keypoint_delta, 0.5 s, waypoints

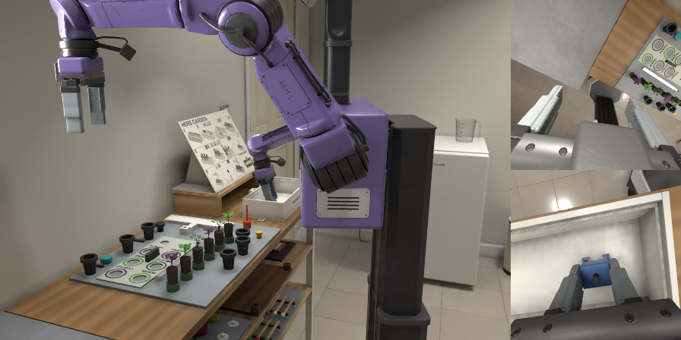R 55 553 1766, 25 96 -10, -38 0 -93, 39. L -326 129 912, 0 100 0, 7 0 100, 94. Base. Camera 613, 0 24 97, 100 1 0

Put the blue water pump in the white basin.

R499508499499499496503499505 L500500500 B500500499
